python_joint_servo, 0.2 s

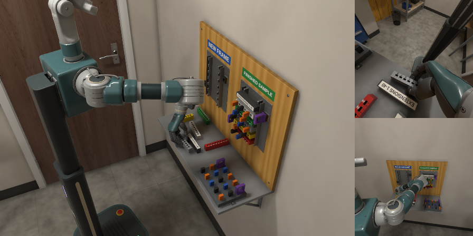R joints 87 37 -124 97 -82 80 73, 411 -211 932, 19 -38 -90, -96 10 -24, 16, tips 15 32 124, 24 63 125, 7 63 125, -10 41 58, -21 40 52. Torso joints 845. Base. Camera -281 -1131 1974, 46 64 -62, 80 -60 -3
arm.servo_j([1.516, 0.639, -2.170, 1.692, -1.431, 1.398, 1.269])
arm.gripper.move(0.016)
arm.move_thumb(0.015, 0.032, 0.124)
arm.move_index(0.024, 0.063, 0.125)
arm.move_middle(0.007, 0.063, 0.125)
arm.move_ring(-0.010, 0.041, 0.058)
arm.move_little(-0.021, 0.040, 0.052)
torso.move(0.845)
base.move(0.000, 0.000, 0.000)

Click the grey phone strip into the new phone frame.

arm.servo_j([1.562, 0.680, -2.155, 1.768, -1.435, 1.405, 1.281])
arm.gripper.move(0.002)
arm.move_thumb(0.016, 0.043, 0.121)
arm.move_index(0.023, 0.058, 0.124)
arm.move_middle(0.006, 0.058, 0.123)
arm.move_ring(-0.010, 0.041, 0.056)
